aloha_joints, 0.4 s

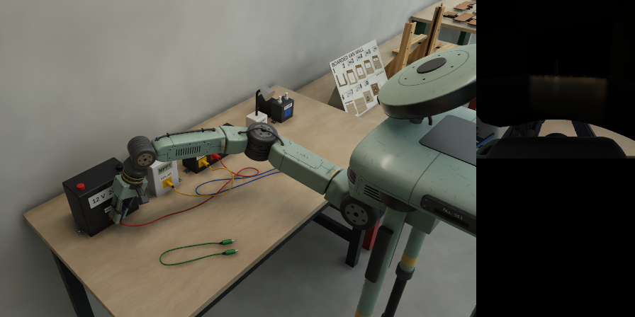R joints -3 102 -88 66 93 -74 73, 795 453 872, 25 32 -91, -1 -94 -33, 16. Torso joints 550. Base. Camera -128 875 1767, 56 -58 -59, -72 -69 -1
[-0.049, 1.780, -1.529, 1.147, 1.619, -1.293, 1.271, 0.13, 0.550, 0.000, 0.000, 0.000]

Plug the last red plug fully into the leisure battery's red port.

[-0.045, 1.774, -1.524, 1.136, 1.605, -1.280, 1.265, 0.00, 0.551, 0.000, 0.000, 0.000]
